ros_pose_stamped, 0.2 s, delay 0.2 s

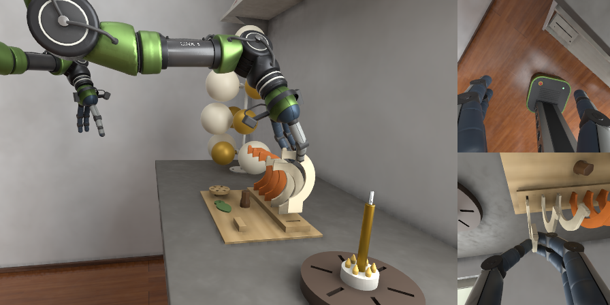R 573 -432 974, 45 -10 -89, 37 92 8, 0, tips 0 -8 144, 12 9 146, -12 8 147. L 346 281 946, 11 -1 -99, 14 -99 2, 126, tips 0 75 145, 12 -74 147, -12 -74 147. Camera 44 -842 1098, 62 76 -19, 78 -63 5
right_pose: {position: {x: 0.5734, y: -0.4324, z: 0.9744}, orientation: {x: 0.195, y: 0.952, z: -0.006, w: 0.236}}
right_gripper: {position: 0.0000}
right_thumb: {thumb_x: 0.0000, thumb_y: -0.0084, thumb_z: 0.1445}
right_index: {index_x: 0.0115, index_y: 0.0087, index_z: 0.1463}
right_middle: {middle_x: -0.0115, middle_y: 0.0081, middle_z: 0.1469}
left_pose: {position: {x: 0.3456, y: 0.2814, z: 0.9455}, orientation: {x: 0.996, y: 0.071, z: 0.052, w: 0.008}}
left_gripper: {position: 0.1261}
left_thumb: {thumb_x: 0.0000, thumb_y: 0.0752, thumb_z: 0.1454}
left_index: {index_x: 0.0115, index_y: -0.0741, index_z: 0.1465}
left_middle: {middle_x: -0.0115, middle_y: -0.0741, middle_z: 0.1465}

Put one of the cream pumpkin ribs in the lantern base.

right_pose: {position: {x: 0.5565, y: -0.4894, z: 0.9966}, orientation: {x: 0.269, y: 0.937, z: -0.012, w: 0.222}}
right_thumb: {thumb_x: 0.0000, thumb_y: 0.0142, thumb_z: 0.1321}
right_index: {index_x: 0.0115, index_y: -0.0094, index_z: 0.1369}
right_middle: {middle_x: -0.0115, middle_y: -0.0112, middle_z: 0.1367}
left_pose: {position: {x: 0.3454, y: 0.2816, z: 0.9455}, orientation: {x: 0.996, y: 0.070, z: 0.052, w: 0.008}}
